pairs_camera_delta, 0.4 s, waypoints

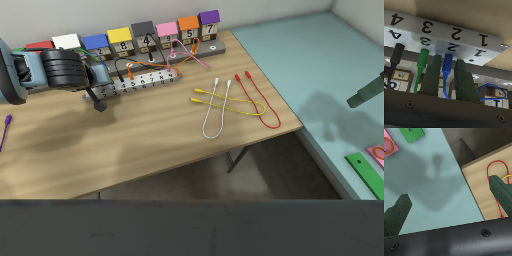R 391 -58 330, -1 43 90, -100 6 -4, 110. L -309 -151 543, -20 -15 97, -95 27 -16, 20. Base. Head 0 60. Camera 442, 0 -50 -87

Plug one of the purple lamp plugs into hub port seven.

R: position x=+0 y=+0 z=+0 | L: position x=+5 y=+6 z=-23 rotation rx=+0.0 ry=-0.1 rz=+0.0 grip=+5 | base forward=+0 left=+0 turn_left=+0.0 | head pan=-0.2 tilt=-0.1
